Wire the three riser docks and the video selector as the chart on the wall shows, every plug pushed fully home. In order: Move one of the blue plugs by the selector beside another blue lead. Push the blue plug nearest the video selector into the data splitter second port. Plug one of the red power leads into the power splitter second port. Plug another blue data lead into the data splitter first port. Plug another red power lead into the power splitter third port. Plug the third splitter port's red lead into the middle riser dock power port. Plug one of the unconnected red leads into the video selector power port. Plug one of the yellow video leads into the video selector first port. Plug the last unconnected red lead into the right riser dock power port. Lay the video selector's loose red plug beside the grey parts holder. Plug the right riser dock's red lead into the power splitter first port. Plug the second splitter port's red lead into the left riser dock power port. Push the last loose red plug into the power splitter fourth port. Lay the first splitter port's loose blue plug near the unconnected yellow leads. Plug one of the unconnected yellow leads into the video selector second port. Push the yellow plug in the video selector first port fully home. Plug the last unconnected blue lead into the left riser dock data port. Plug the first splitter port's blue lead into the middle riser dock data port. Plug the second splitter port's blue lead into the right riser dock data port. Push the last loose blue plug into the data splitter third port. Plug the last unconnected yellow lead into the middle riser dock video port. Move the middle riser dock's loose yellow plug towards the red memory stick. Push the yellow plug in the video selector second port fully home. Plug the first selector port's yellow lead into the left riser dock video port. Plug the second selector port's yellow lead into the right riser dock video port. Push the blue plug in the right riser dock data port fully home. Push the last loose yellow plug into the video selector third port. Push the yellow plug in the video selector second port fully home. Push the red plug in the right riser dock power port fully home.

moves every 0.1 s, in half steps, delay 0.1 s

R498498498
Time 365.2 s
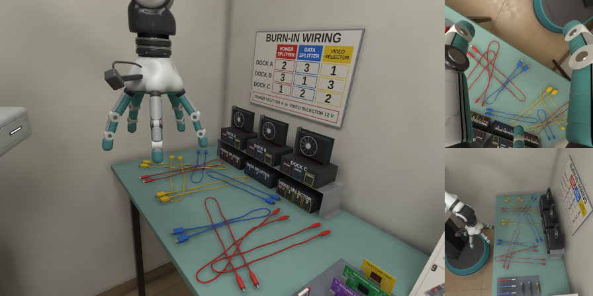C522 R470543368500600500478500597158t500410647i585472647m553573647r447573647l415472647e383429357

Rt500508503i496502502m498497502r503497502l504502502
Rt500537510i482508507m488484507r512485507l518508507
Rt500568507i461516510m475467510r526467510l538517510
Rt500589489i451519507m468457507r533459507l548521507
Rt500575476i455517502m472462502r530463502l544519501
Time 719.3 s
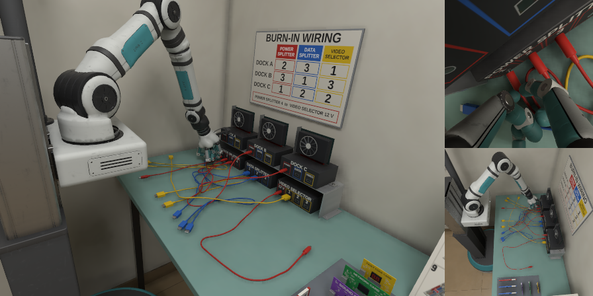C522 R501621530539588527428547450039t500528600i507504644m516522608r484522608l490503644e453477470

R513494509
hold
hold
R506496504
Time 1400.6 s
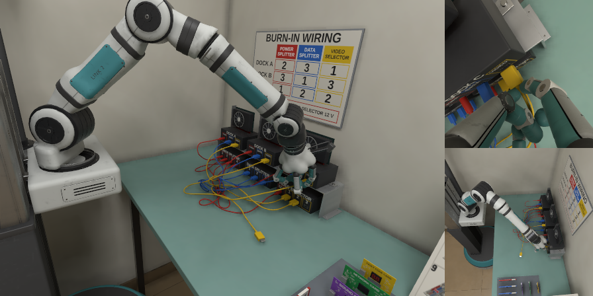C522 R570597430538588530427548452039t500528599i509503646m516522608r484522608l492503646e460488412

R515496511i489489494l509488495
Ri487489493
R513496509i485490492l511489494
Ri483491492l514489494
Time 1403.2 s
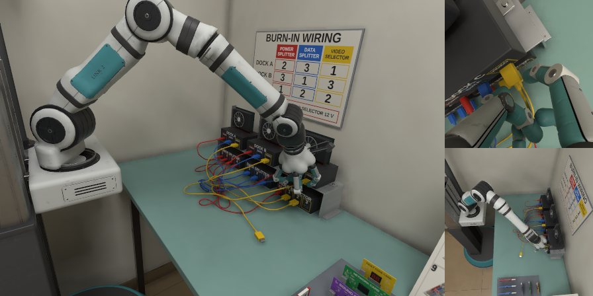C522 R569597430539587530427549452039t500528599i522491646m516522608r484522608l480489644e459487411

Rl501504502
Ri500501500l503504501
Rl502503500
hold
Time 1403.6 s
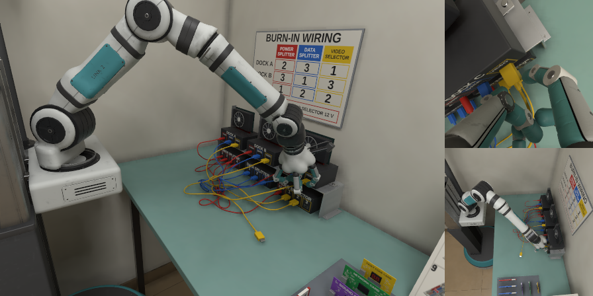C522 R569597430539587530427549452039t500528600i521493647m516522608r484522608l480492647e459487411

Rl501501500
R496490498
R494480496
R492474495
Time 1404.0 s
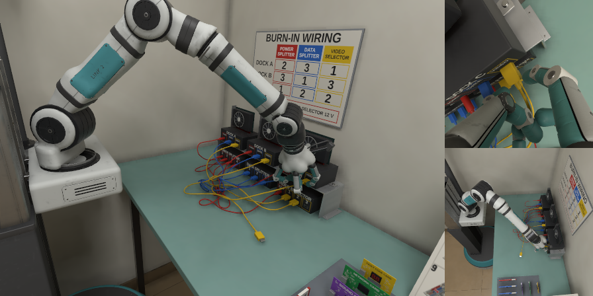C522 R569596430539587530427549452039t500528599i521493647m516522608r484522608l481494647e458486411

R488474497
R479484514
R469496535498500498500
R463504545496498496500
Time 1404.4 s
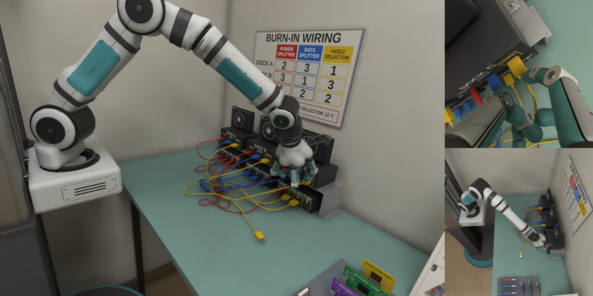C522 R565593433539587529427549452039t500528600i521493647m516522608r484522608l481494647e454483413

R465502543496498496500
R478502524
R491500507
hold
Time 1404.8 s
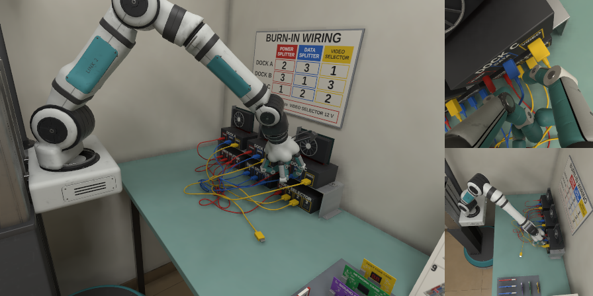C522 R560593439540587528428549450039t500528600i521493647m516522608r484522608l481494647e451481415

hold
R502504502498500502500
R504510506
R504518506
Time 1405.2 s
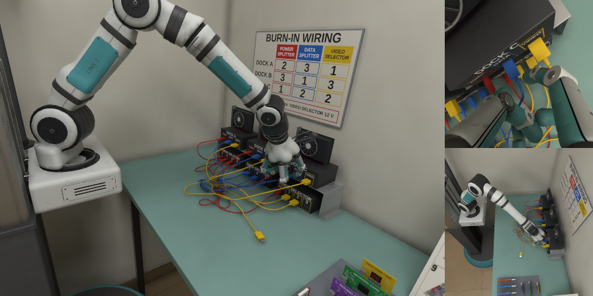C522 R561595439539588527428548450039t500528599i521493647m516522608r484522608l481494647e452482416

R502520502
R500516500
R500510500
R500504500
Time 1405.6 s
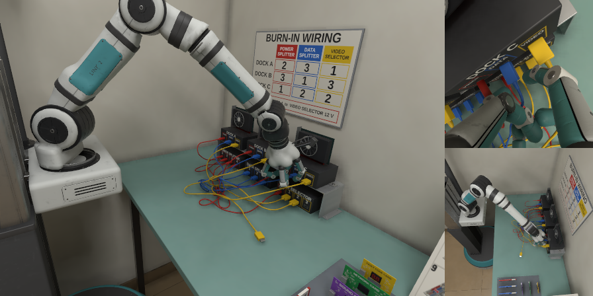C522 R561599440539588527428548450039t500528600i521493647m516522608r484522608l481494647e455483416

R498500500
hold
hold
Ri491503500l509503500
hold
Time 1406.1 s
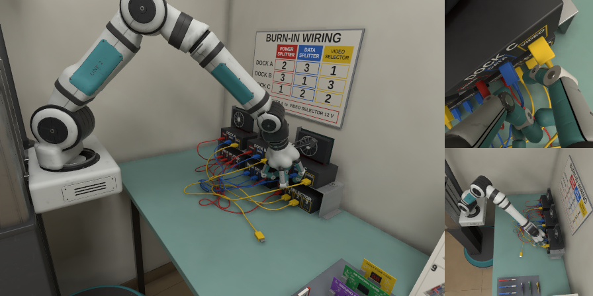C522 R561599440539588527428548450039t500528599i521493647m516522608r484522608l481494647e455483416

Ri491503500l510503499
Ri489504497l510503497
Ri491503497
Ri488504494l509503495
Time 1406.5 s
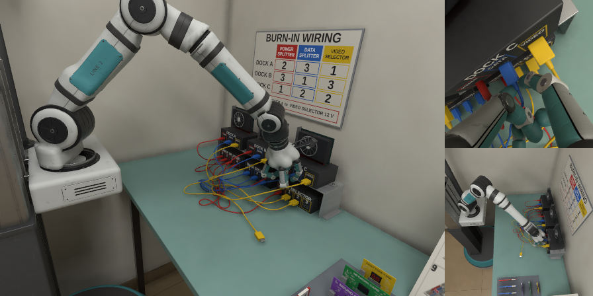C522 R561599440539588527428548450039t500528600i510497647m516522608r484522608l491497647e455483416

Ri485504492l512504493
Ri484504491l516505490
Ri482504489l519505487
Ri481503487l519504487
Ri480502487l519503487
hold
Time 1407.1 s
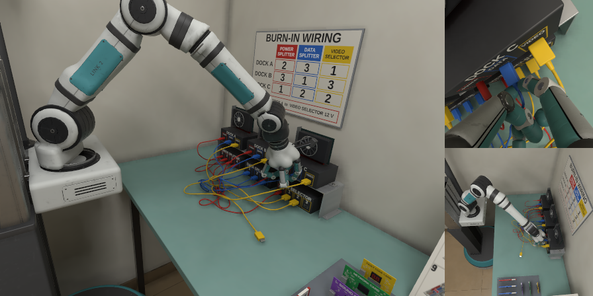C522 R562599440540588527428548450039t500528599i508499646m516522608r484522608l492499646e455484416

R498498498
R500496498
R504496500
R506494502
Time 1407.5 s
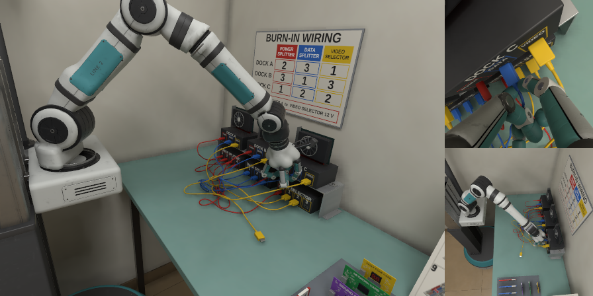C522 R562599440539588527428548450039t500528600i508499646m516522608r484522608l492499646e455484416

R506494502
R508496501
R508496503
R508496505
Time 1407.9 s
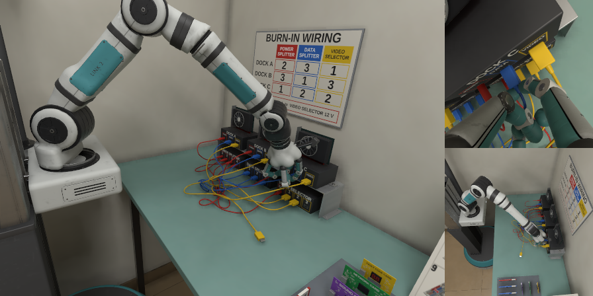C522 R563598440539588527428548450039t500528599i508502645m516522608r484522608l492503645e456484416

R509496507
Ri493491498l508491498
Ri491488496l511488497
R506496504i489488495l513489496
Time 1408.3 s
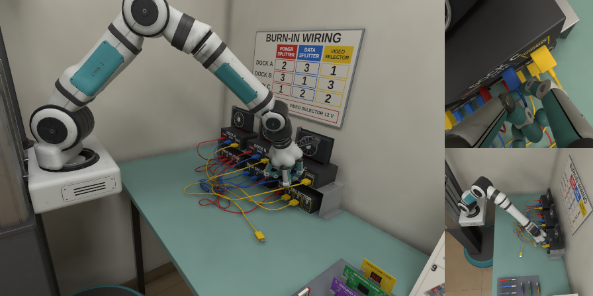C522 R563598441539588527428547450039t500528600i508504645m516522608r484522608l491504645e456485416

Ri487489493l515490494
R508494503i484490491l516490492
R506496502i481492490l518491490
R502496498
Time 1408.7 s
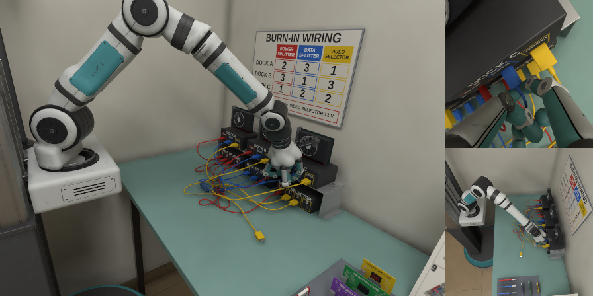C522 R563599440539588527428547450039t500528599i509502645m516522608r484522608l493502645e456485416

R500496496
R498496496
R500496498
hold
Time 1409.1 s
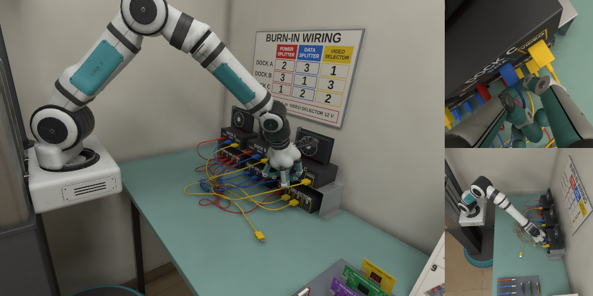C522 R562599440539588527428547450039t500528600i509497646m516522608r484522608l493497646e455484416

hold
Ri509497501l491497501
hold
Ri509497500l491497501
Ri509497500l491496500
Rl492495500
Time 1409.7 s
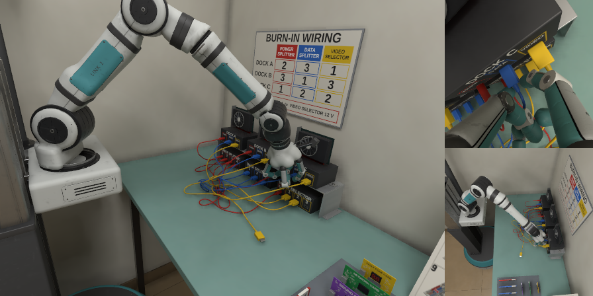C522 R563598440539588527428548450039t500528599i517495646m516522608r484522608l484495646e455484416

Ri502499500l494497500
Ri499500501l499500501
hold
Rl502502500
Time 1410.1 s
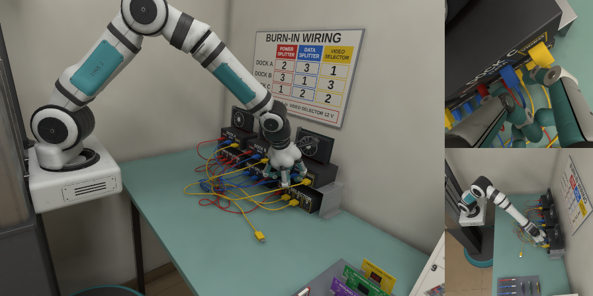C522 R563598440539588527428548450039t500528600i520494647m516522608r484522608l479493647e455484416

Rl502501500
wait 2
R496490498
R492480495
R481472487
